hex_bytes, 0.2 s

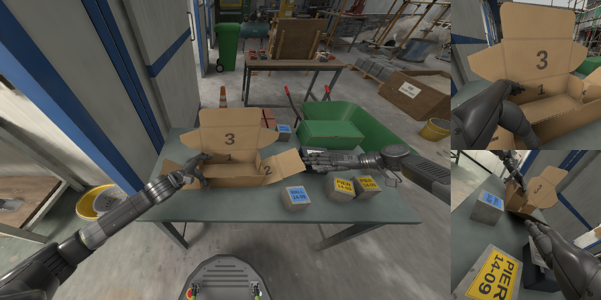R 425 547 368, -24 97 10, -89 -26 37, 29, tips 57 103 75, 27 143 97, 4 152 104, -18 144 97, -39 120 89. L -67 524 371, 63 73 25, 2 30 -95, 96, tips 16 29 114, 21 -106 124, 4 -107 125, -10 -108 122, -30 -115 93. Base. Head 0 45. Camera 599, 0 73 68, 100 0 0

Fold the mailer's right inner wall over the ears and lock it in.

8558A5851800800800AFE7F47FB7FF80080080080080E7F68008008008008008008008008008008008000008008008008008008008008008008008008007FD810800800800800800800
